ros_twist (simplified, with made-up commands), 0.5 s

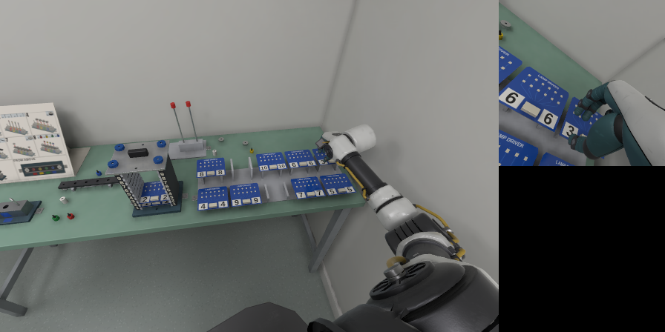R 498 -598 123, 13 -6 -99, 92 -36 14, 28, tips 15 25 125, 23 69 126, 6 68 126, -10 40 66, -22 39 60. Base. Head -28 45. Camera 66 -45 713, 62 -33 -71, -47 -88 0

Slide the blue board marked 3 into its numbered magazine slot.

twist: {linear: {x: -0.011, y: -0.085, z: -0.026}, angular: {x: 0.06, y: 0.12, z: 0.05}}
gripper: {position: 0.028}
thumb: {thumb_x: 0.000, thumb_y: 0.000, thumb_z: 0.000}
index: {index_x: 0.000, index_y: 0.000, index_z: 0.000}
middle: {middle_x: 0.000, middle_y: 0.000, middle_z: 0.000}
ring: {ring_x: 0.000, ring_y: 0.000, ring_z: 0.000}
little: {little_x: 0.000, little_y: 0.000, little_z: 0.000}
cmd_vel: {linear: {x: 0.000, y: 0.000}, angular: {z: 0.000}}
head: {pan: 0.00, tilt: 0.00}
